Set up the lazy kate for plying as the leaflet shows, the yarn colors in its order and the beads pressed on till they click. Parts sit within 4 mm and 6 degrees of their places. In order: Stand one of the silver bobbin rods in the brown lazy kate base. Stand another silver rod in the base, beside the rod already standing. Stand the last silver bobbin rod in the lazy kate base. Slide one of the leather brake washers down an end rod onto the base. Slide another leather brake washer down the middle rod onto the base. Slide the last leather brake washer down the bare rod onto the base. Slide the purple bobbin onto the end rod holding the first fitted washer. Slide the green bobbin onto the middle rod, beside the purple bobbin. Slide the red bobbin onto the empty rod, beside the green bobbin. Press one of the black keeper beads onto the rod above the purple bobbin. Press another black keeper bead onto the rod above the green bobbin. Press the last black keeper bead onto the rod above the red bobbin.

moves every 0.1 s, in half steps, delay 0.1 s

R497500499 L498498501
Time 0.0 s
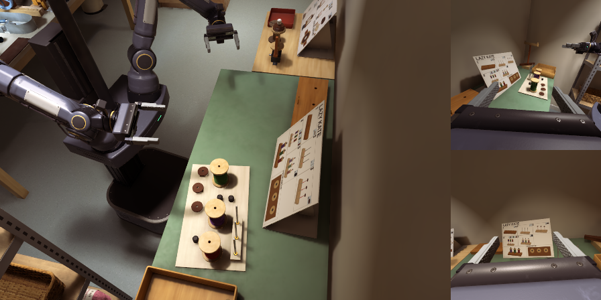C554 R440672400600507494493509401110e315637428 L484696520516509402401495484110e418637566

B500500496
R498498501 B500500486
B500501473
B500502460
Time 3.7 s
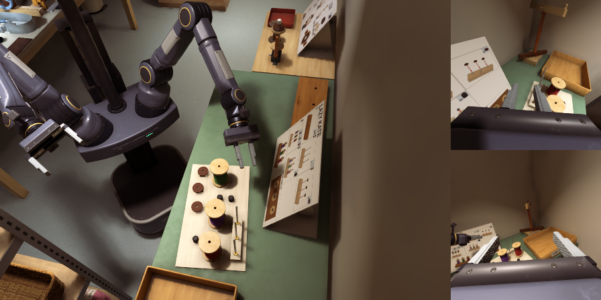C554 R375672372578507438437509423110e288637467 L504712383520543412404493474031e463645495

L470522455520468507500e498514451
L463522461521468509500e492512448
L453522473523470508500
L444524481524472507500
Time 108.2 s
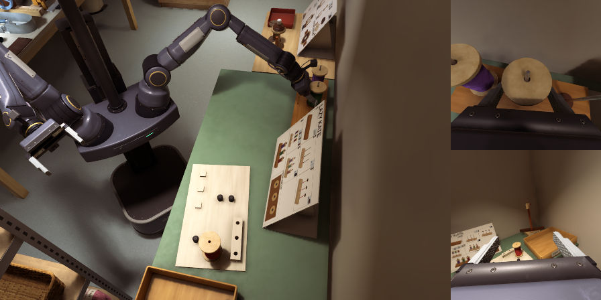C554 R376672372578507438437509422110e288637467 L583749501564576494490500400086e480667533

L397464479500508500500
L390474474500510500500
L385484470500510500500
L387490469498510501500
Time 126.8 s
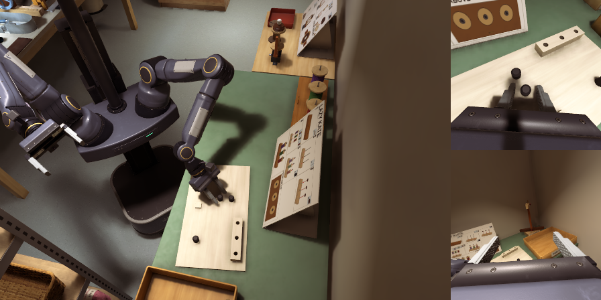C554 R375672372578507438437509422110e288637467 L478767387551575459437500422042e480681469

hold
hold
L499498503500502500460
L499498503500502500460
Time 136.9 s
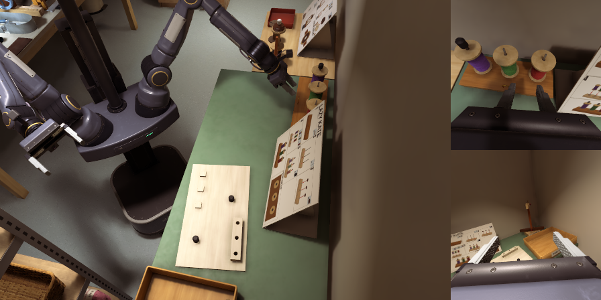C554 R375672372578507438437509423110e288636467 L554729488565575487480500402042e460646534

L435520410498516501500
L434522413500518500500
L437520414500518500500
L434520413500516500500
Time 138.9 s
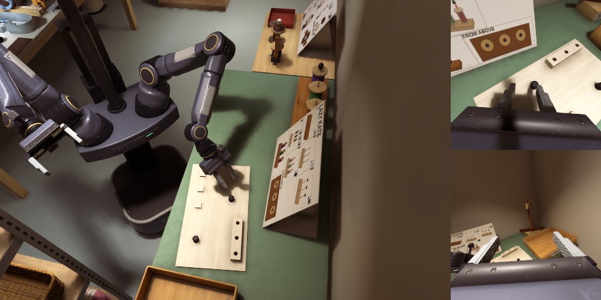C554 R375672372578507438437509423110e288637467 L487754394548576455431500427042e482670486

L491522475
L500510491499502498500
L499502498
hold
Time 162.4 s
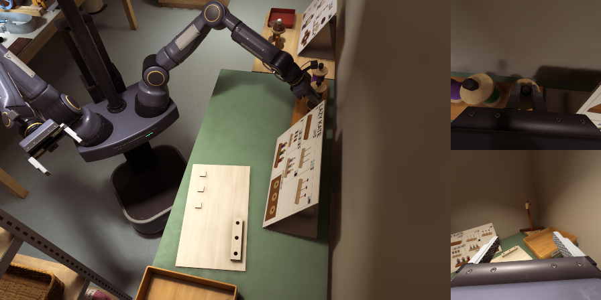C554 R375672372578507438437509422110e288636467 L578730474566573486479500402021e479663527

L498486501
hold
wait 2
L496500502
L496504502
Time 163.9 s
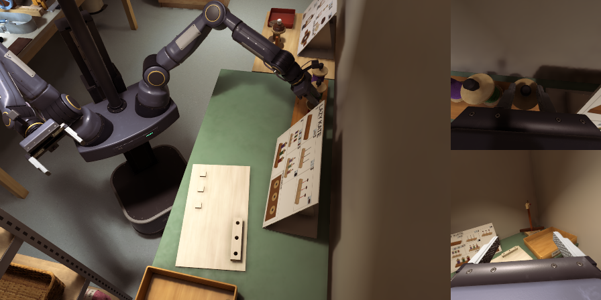C554 R375672372578507438437509422110e288636467 L578730475566574486479500402042e479663528

L484468504500500500528
L472446507
L459430509
L448420510
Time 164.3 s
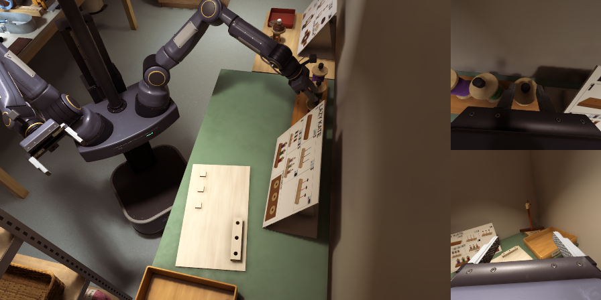C554 R376672372578507438437509422110e288636467 L574722475566574486479500402044e476659529

L445420512
L451430511
L457444510
L467460507
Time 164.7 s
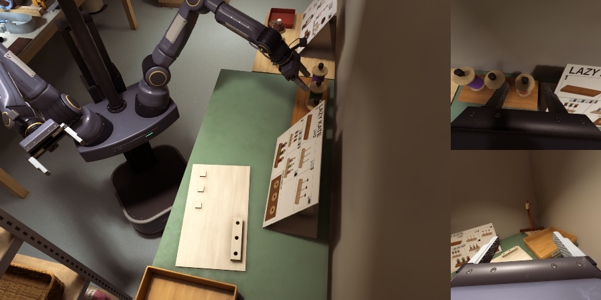C554 R375672372578507438437509422110e288636467 L564708477566574486479500402070e464648531

L480476504
L489488501
L496496502
hold
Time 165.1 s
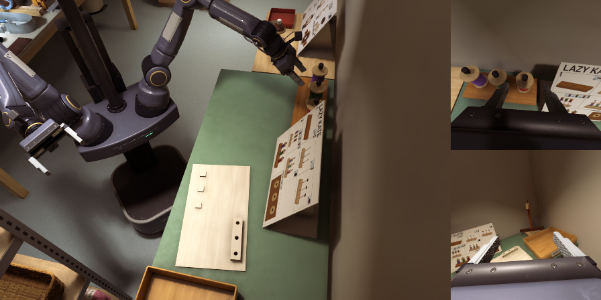C554 R375672372578507438437509422110e288636467 L560702478566574486479500402070e458644531

hold
hold
hold
hold
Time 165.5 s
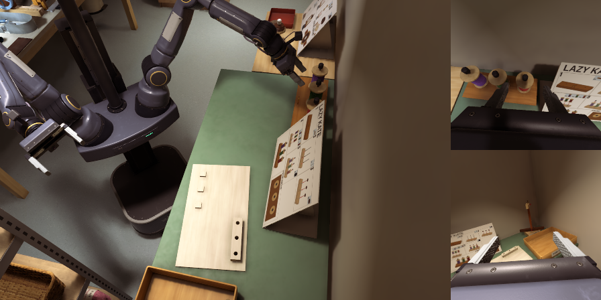C554 R375672372578507438437509422110e288636467 L560702478565574486479500402070e459644531

hold
hold
hold
hold
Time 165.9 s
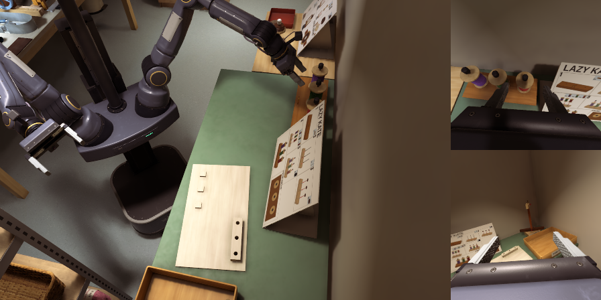C554 R375672372578507438437509422110e288636467 L560702478566574486479500402070e459644531

done
